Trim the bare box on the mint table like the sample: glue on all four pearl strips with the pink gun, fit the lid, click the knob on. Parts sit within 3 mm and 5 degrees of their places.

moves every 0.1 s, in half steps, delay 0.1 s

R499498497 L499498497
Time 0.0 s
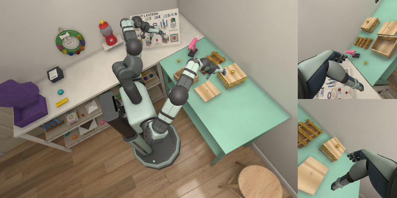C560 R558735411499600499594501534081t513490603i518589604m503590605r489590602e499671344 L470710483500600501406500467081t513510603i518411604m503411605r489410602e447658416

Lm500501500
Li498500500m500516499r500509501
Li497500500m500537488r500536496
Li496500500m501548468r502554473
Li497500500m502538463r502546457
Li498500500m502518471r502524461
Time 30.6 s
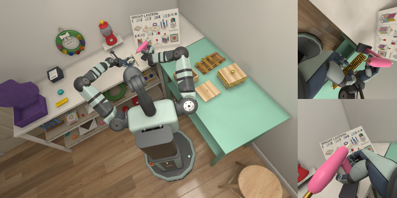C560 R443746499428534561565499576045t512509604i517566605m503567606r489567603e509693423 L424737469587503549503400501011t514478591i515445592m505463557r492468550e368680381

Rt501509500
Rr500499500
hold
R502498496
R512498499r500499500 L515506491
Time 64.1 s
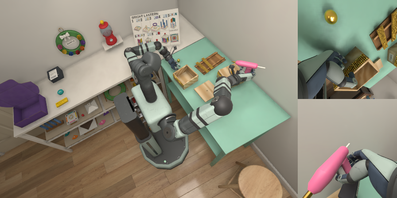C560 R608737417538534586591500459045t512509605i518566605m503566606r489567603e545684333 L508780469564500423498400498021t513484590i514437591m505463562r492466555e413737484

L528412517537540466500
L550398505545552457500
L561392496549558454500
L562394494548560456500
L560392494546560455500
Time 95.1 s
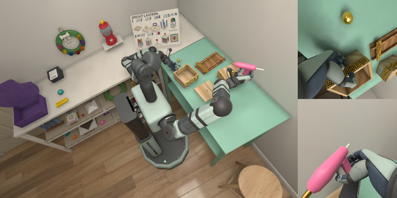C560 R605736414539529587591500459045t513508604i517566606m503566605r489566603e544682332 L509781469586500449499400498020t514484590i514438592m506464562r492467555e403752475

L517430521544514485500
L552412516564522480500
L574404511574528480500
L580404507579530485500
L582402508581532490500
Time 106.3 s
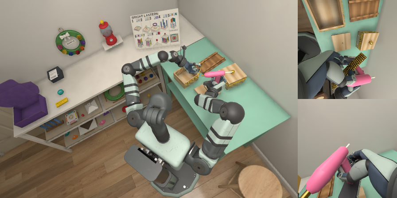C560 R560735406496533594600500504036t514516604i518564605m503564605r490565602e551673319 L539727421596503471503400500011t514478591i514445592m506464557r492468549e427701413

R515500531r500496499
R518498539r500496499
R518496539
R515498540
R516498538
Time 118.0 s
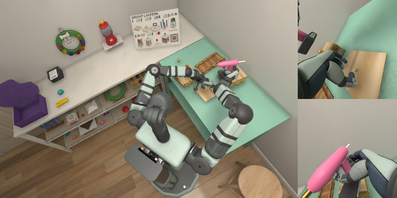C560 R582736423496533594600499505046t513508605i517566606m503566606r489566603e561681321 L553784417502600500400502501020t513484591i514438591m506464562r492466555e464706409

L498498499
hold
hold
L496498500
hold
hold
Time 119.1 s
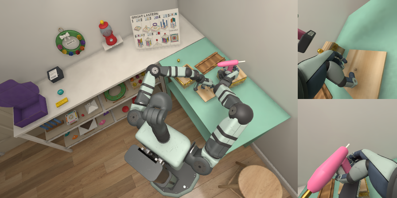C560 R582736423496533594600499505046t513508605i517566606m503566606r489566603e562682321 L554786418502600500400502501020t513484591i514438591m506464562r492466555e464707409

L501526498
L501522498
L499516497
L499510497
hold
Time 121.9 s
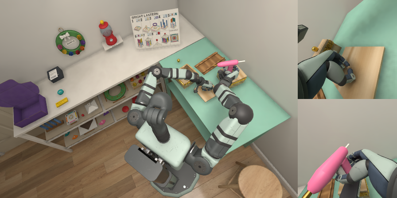C560 R582736423496533594600499505046t512508605i517566606m504566606r489566602e562682321 L554792418503600501400503501002t514473591i515453592m506464562r492466555e466711410

Lt500499500
Lt501499498i501503498
Lt501497497i501506497m500500498r500500498
Lt500496497i501507496m500500497
Rt503511499m500496499r500500501 Lt500494498i501506497r500500497
L499498497m500500497
Lm500500497r500500498
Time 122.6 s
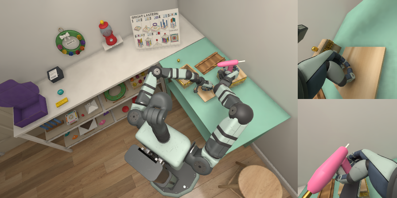C560 R582736423496533594600499505046t512508605i517566606m504566606r489567602e562682321 L554792418503600501400503501000t515472590i516456591m506464560r492466553e466711410

Lr500500498
Rt501510499r500498499 Lm500500497r500500498
hold
Lm500500497r500500498
hold
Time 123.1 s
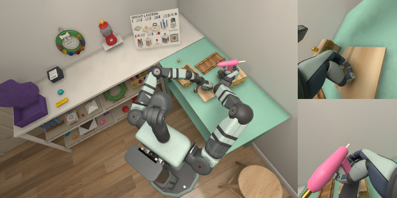C560 R582736423496533594600499505046t513508604i517566606m504566605r489566602e562682321 L554792418503600501400503501000t515472590i516456592m506464556r492466551e466711410

Lr500502499
hold
hold
hold
hold
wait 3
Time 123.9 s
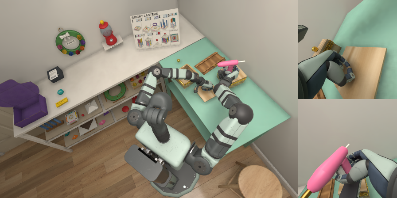C560 R582736423496533594600499505046t513508604i517566606m504566605r489566602e562682321 L554792418503600501400503501000t514472590i516456592m506464554r492468549e466711410

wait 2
R502496495 L498484499
R506492492 L498468499
R510488487 L499442497
R511488485 L496420498
R514488484 L491398505e480454491
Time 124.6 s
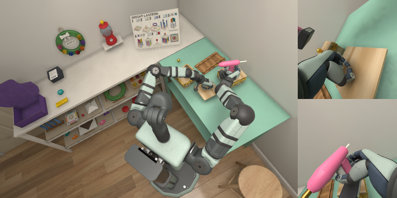C560 R584734422496533594600499505046t513508604i517566606m504566605r489566602e562681319 L554784418503600501400503501000t514472590i516455592m506464554r492468549e465707409

R515486485t500511499 L481388518500498500500e471454492
R515486487 L457410547500496500500
R513488486 L434442576500494500500
R512488488 L417474594497492501500
R512488488 L412490599498492499500
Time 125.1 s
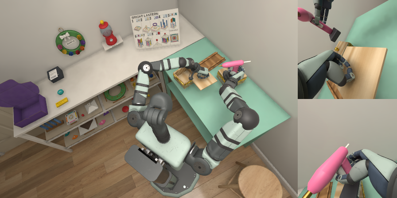C560 R588732418496532594600499505045t512508604i517566606m504566605r489566602e564680315 L544763430503600501400503498000t514471590i516455592m506464554r492468549e454697409

R515488487 L410498600500492500500
R514488484 L415500594500492500500
R511488485 L432498575500494500500
R509490491 L452498549500496500500
R505494493 L474498524
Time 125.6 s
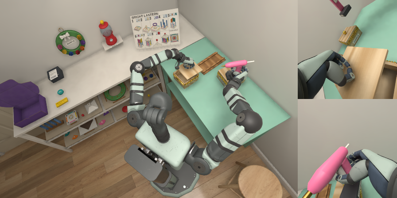C560 R592729416496533594600499505045t512508604i517566606m504566605r489566602e566678311 L523763453504600500400504491000t514471590i516455592m506464554r492468549e441699412

Rt502511499m500496499r500499500 L493498506502498501500
hold
L500496496
hold
hold
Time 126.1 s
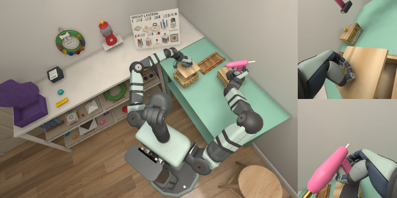C560 R592729415496533594600499505045t512509604i517566606m503566605r489566602e566678310 L521763456503600500401503490000t514471590i516455592m506464554r492468549e440699412

hold
R496498498
hold
hold
hold
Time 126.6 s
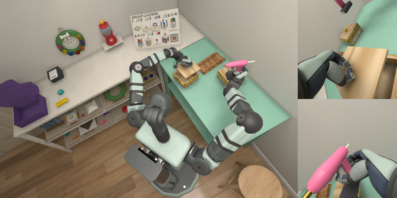C560 R592729416496533594600499505045t512509604i517566606m503566605r489566602e566678310 L521763456503600500401503490000t514471590i516455592m506464554r492468549e440699412

L492506492501498498500
L487514485503496497500
L481524483506496496500e470518509
L483530484506496496500e472522509
L488530488503496497500e486518507
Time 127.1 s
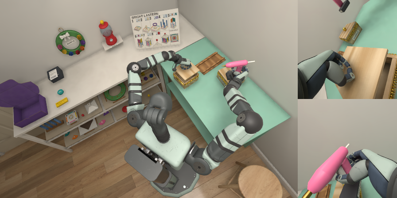C560 R592729416496533594600499505045t512509604i517566606m503566605r489566602e566678310 L519767453505600503401506488000t514471590i516455592m506464554r492468549e436700413

L496524494
L499518497
L501510498
L499504497
L500502496
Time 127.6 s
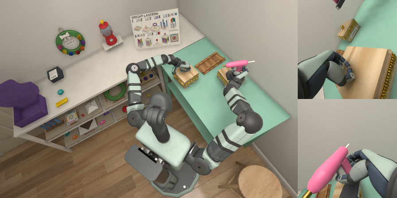C560 R592729416496533594600499505045t512509604i517566606m503566605r489566602e566678310 L518773453506600504401507487000t514471590i516455592m506464554r492468549e433703414

L499502493
L498500490
L497498488
L497498488
L499500493497500501500
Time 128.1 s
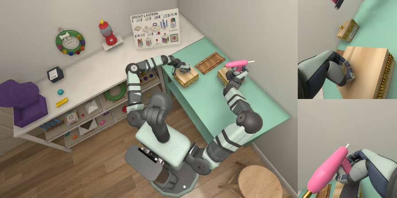C560 R592729416496533594600499505045t512509604i517566606m503566605r489566602e566678310 L518774451506600504401507487000t514471590i516455592m506464554r492468549e433703414

L499502497495500502500
L500504500495500502500
L500504500496500500500
hold
L499498497
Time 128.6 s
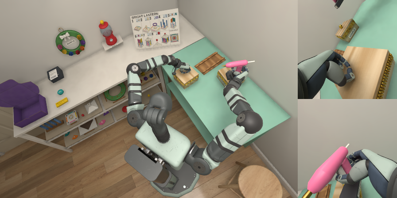C560 R592729416496533594600499505045t512509604i517566606m503566605r489566602e566678310 L518775451505600500401505486000t514471590i516455592m506464554r492468549e434704414

hold
Rt503510499
L499500497t501496499i501504498
Lt500499499i500501499
Lt500501500i500499500
hold
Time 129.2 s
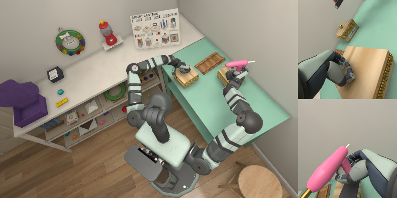C560 R592729416496533594600499505046t514508604i517566606m503566605r489566602e566678310 L518775451505600500401505486000t514472590i516455592m506464554r492468549e434704414

Rt501511500 Lt500501500i500499500
Lt500501500i500499500
Lt500503500i499497500
Lt500507500i499491500m500500503r500500502
Lt500508500i499489499m500500505r500499504
Lt500505500
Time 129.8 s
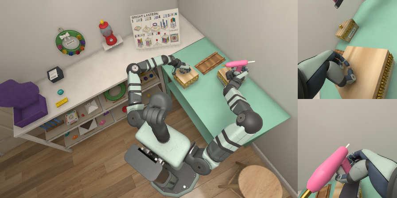C560 R592729416496533594600499505045t513508605i517566606m503566605r489566602e566678310 L518775451505600500401505486008t514477590i515449592m506464555r492468550e434704414

Lt500501500i499496500m499500505r500499503
Lt500499500m499500504r500499503
R502496495 L499494497
R515500485502498501500 L499480497
R532504473502494501500 L499462493
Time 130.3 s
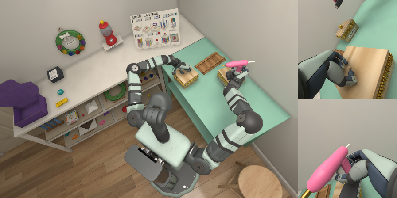C560 R592729415496533594600499505045t513508605i517566606m503566605r489566602e566678310 L518775451505600500401505486013t514479590i514442592m505464561r492467555e434704414

R552510457502490501500 L492448473
R566512446502488501500 L484442447m500499501
R570512441502486501500t500511499 L474456416
R566510446502486501500 L468476400
R554510458502488501500 L470492410
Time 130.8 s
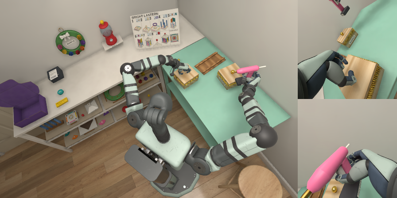C560 R607733404486531594599500515045t513508605i517566606m503566605r489566602e576682297 L514763439506600500401506486014t514479590i514442592m505463562r492467555e426697410

R537506471502492501500 L476498435
R517502486 L488500468e485506500
L494500489e498506504
hold
hold
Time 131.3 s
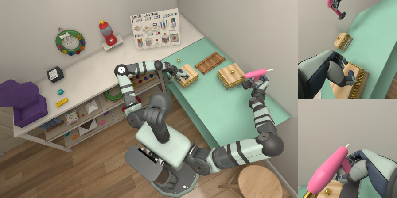C560 R614734399481531593598500520045t512509605i517566606m503566605r489567602e581686290 L510763428505600500401505486014t514479590i514442592m505463562r492467555e418696408

hold
hold
Rt503510499 B502501503
B506504512
B513509525
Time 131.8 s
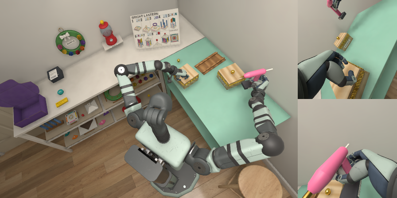C560 R614734400481530593598500520045t512508605i517566606m503566605r489566602e581686290 L509763428505600500401505486014t514479590i514442592m505463562r492467555e417696408

B519514538
B525519550
B530523561
B534526568
B536528574
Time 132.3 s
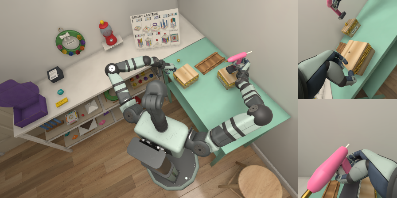C560 R594734439465530589593500537046t513508604i517566606m503566605r489566602e581686321 L486763449505600501405505469014t514479590i514442592m505463562r492467555e402696413

B537529576
B537529577
B537528576
B535527572
B532524564
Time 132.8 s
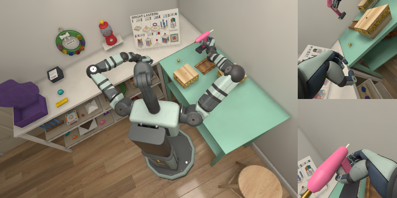C560 R548734493442530576579500561046t513508604i517566606m503566605r489566602e568686375 L442763472505600502417505444014t514479590i514442592m505463562r492467555e370696414

B527521555
B522517546
Rt501511499 B516512534
B510507520
hold
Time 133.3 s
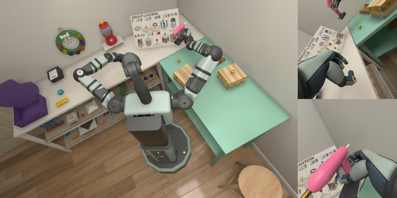C560 R512734519430531565568500574045t513508604i517566606m503566605r489566602e551686409 L411763480505600503428505431014t514479590i514442592m505463562r492467555e349696410

hold
hold
hold
hold
R520518500
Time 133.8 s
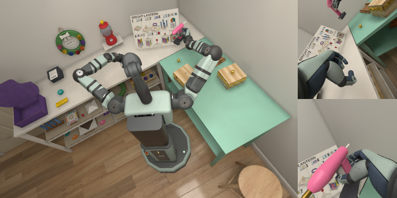C560 R512734519430530564567500574045t513508604i517566606m503566605r489566602e550686412 L411763480504600503428505430014t514479590i514442592m505463562r492467555e348696410

R545540496
R577566495500498500500
R590578494500496500500
R598586495501488503500
R593586497501480503500
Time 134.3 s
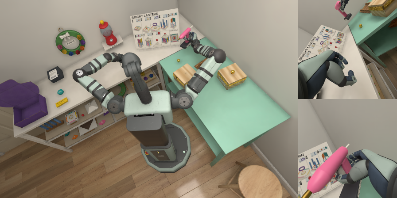C560 R528749519428531563566500575045t513508604i517566606m503566605r489566602e557695413 L411763480504600503429505430014t514479590i514442592m505463562r492467555e348696410

R565586496502478501500
R530576496502482501500
R505556498
R499534497 L497498497
R496512498
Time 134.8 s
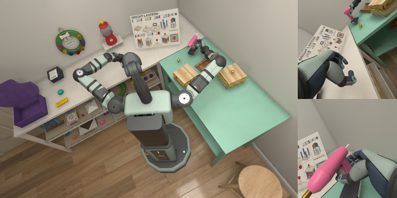C560 R539769519420529552554500584045t513508604i517566606m503566605r489566602e562715417 L411763481504600503429505430014t514479590i514442592m505463562r492467555e348696410

R497502497
hold
R499496497
hold
R499498497
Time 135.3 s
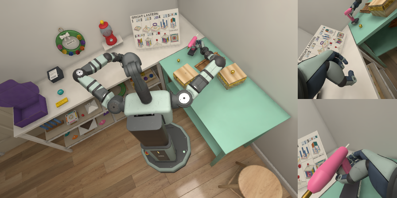C560 R539770519420529552555500584045t513508604i517566606m503566605r489566602e561716418 L411763480504600503429505430014t514479590i514442592m505463562r492467555e348696410

R499502497
R499504497
R499506497
R500508496
R500508496
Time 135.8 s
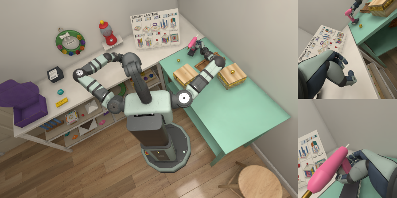C560 R539772519420529552555500584045t513508604i517566606m503566605r489566602e561718419 L411763480504600503429505430014t514479590i514442592m505463562r492467555e348696410

R499506497
R499506497
R499508497
R500508496
R500508496
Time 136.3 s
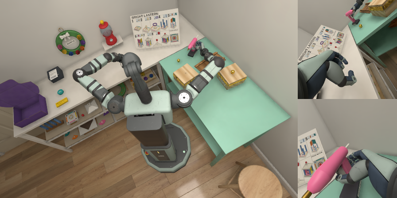C560 R539774519420529552555500584045t513508604i517566606m503566605r489566602e561720419 L411763480504600503429505430014t514479590i514442592m505463562r492467555e348696410

R502512496
R501496498
Rt498510499
hold
hold
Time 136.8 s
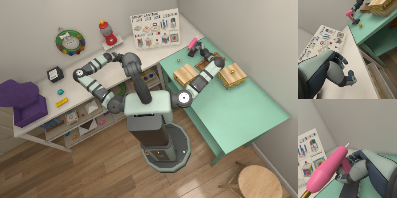C560 R540775519420529552555500584045t514508604i517566606m503566605r489566602e561720419 L411763481504600503429505430014t514479590i514442592m505463562r492467555e348696410

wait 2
R499498497t500505500i500498500m500498500r500499500
Rt501500500i500500501m500499500r500499500
Rt500499500i500501500m500501500r500501500
hold
Rt499500500i500501499m500501500r500502500
Rt500499500i500502500m500501500r500502500
Rt500496500i500505500m500505500r500505500
Rt500493500i500509500m500509500r500509500
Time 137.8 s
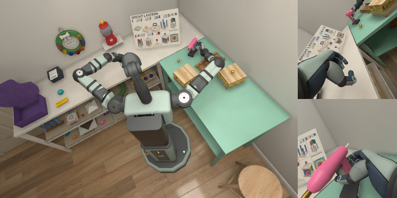C560 R540774518420529552555500584051t513505604i517568606m503568605r489569602e561720419 L411763480504600503429505430014t514479590i514442592m505463562r492467555e348696410

Rt500491500i500511500m500512500r501512500
Rt500490500i500512500m500512500r501512500
Rt500494500
Rt500498500
R499500497
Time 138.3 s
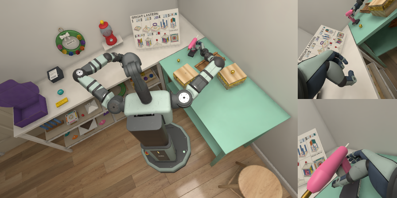C560 R540774518420529552555500584077t513494604i517584606m503583606r490583602e561720419 L411763480504600503429505430014t514479590i514442592m505463562r492467555e348696410

R499502497
R502504496
R508504492
R520502485
R536498474
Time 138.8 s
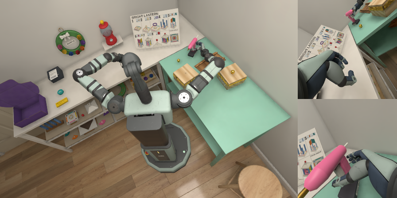C560 R541776518420529552555500584077t513495605i517584606m503583606r490584602e561721419 L411763480504600503429505430014t514479590i514442592m505463562r492467555e348696410

R548498465
R555498459
R550498465
R538498473
R521498483
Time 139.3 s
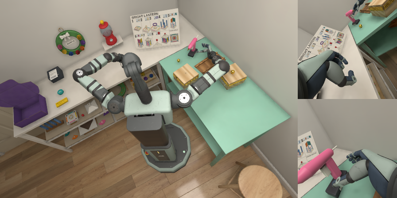C560 R553776509420529552555500584077t513495605i517584606m503583606r490584602e567721413 L411763480504600503429505430014t514479590i514442592m505463562r492467555e348696410

hold
R499496497
hold
hold
hold
hold
R496498498
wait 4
Rt499499500i501501500m501501500r500494500
Rt500497499i502503499m501503500r500470494
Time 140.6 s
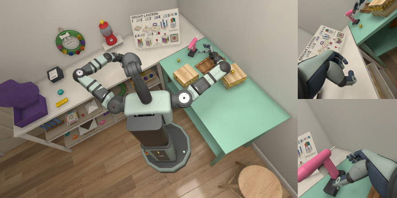C560 R555776508420529552555500584077t513495605i517584606m503583606r490584602e568721411 L411763480504600503429505430014t514479590i514442592m505463562r492467555e348696410

Rt500496499i502505499m502505500r501453475
Rt500496499m501505500r502457461
Rr502477460
Rr501494475
Rr500501490
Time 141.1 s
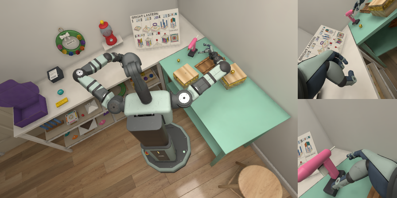C560 R555776508420529552555500584081t513490603i519587605m505589606r491534567e568721411 L411763480504600503429505430014t514479590i514442592m505463562r492467555e348696410

Rr500501496
R495482498501500498500t500503501i501497501m501497500
R488456497500498496500t500506501i501493500m501494499
R477422497498496490500t500510501i500490500m500490499
R466396494497496481500t500511501i500490500m500489500
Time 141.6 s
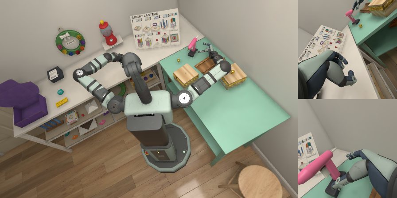C560 R554772508420530552554500584081t513492604i520584606m505586605r492534556e568718410 L411763481504600503429505430014t514479590i514442592m505463562r492467555e348696410

R445394491494490464500t500511500i500491499m500489500
R422412488491480441500t500511500i500490500m500489501
R412438487489472425500t500509500i500496500m500495500
R408462486488466418500t500504500i500496500m500495500
R410482486485460419500t500500499i500499500m500499500
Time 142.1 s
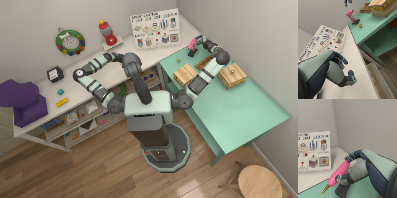C560 R539751506433563539539486591050t513508605i520570605m505571605r492534556e556688406 L411763480504600503429505430014t514479590i514442592m505463562r492467555e348696410

R409492488484454423500t500504500i500496500m500497500r500500499
R405504488484448427500t499500500i500499500m500499500r500499500
R403520488482444431500t500503500i500499500m500499500
R412550485484450443500t500501500m500499500
R431580489488464462500t500501500
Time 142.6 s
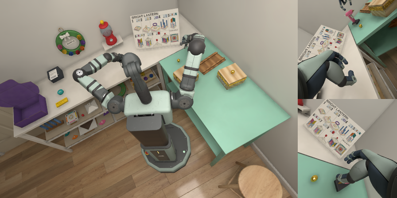C560 R517752501481598508486489598045t513510605i520567605m505569605r492533555e525672413 L411763480504600503429505430014t514479590i514442592m505463562r492467555e348696410

R454602491492480479500
R475604493496490489500
R487588494
R495562496
R499536497
